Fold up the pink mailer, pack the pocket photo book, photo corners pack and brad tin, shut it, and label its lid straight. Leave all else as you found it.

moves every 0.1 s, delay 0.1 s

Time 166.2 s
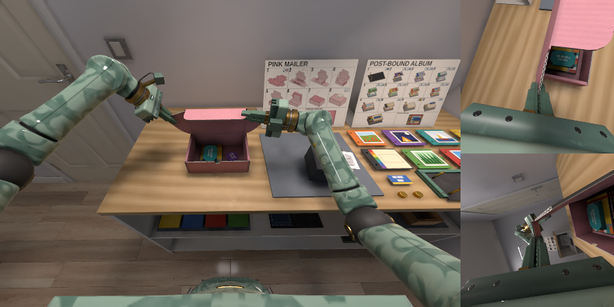C549 R509573352402502521501600493002e582596276 L450587364547585523506524403002e393556287 E500549

hold
R500499499
hold
R503500499
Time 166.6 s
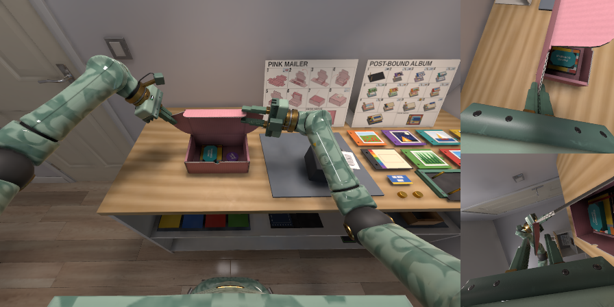C549 R509572353402501521500600493030e582596276 L450587364547585523505523403002e393557288 E500549

R519500495
R534499492502499499500
R531501495510494492500
R518503501520488486500e507481517
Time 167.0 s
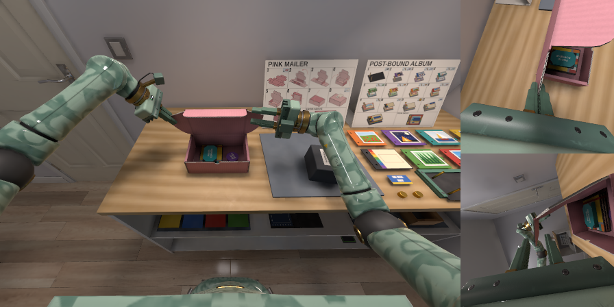C549 R519573351402504518504600499030e589594275 L450587364547585523505524403002e393557288 E500549

R511505504524486483500e501477524
R511506504524485482500e502475523
R513506504524485481500
R513506505525485481500
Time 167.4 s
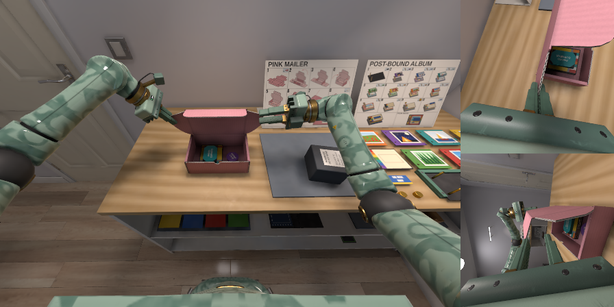C549 R525575353403526501525589538030e590584285 L450587364547585523505523403002e393557288 E500549

R513506505525486482500
R513506506524486482500
R514506506524486482500
R514506506524486482500
